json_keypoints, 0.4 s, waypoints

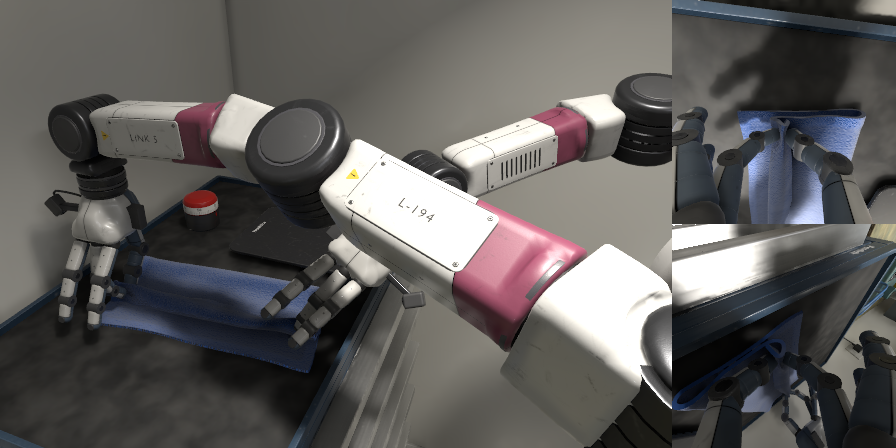R 456 345 998, 3 71 -70, -61 57 55, 3, tips 0 -16 146, 23 87 140, 0 5 148, -23 88 140. L 648 554 992, -2 2 -100, 73 -68 -3, 3, tips 0 10 145, 23 -88 140, 0 -12 147, -23 -88 140. Camera -31 522 1425, 80 -36 -48, -41 -91 0
{"right": {"points": [452.0, 259.6, 1082.3, 462.9, 338.3, 991.6, 448.7, 351.4, 1004.2], "thumb": [0.0, -15.7, 145.7], "index": [23.0, 87.5, 140.0], "middle": [0.0, 5.1, 148.0], "ring": [-23.0, 87.8, 139.7]}, "left": {"points": [650.7, 551.1, 1112.2, 656.9, 545.8, 992.0, 639.8, 561.7, 992.6], "thumb": [0.0, 9.6, 145.5], "index": [23.0, -88.3, 139.6], "middle": [0.0, -11.5, 146.8], "ring": [-23.0, -87.8, 139.8]}}

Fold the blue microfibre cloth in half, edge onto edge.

{"right": {"points": [451.9, 259.7, 1082.3, 465.5, 335.9, 989.2, 445.8, 354.1, 1006.7], "thumb": [0.0, -19.1, 144.7], "index": [23.0, 100.1, 131.1], "middle": [0.0, 15.3, 146.0], "ring": [-23.0, 99.8, 131.8]}, "left": {"points": [650.5, 551.4, 1112.2, 660.1, 543.0, 991.8, 636.3, 565.0, 992.8], "thumb": [0.0, 17.7, 145.0], "index": [23.0, -99.5, 131.4], "middle": [0.0, -16.6, 146.3], "ring": [-23.0, -100.3, 130.9]}}
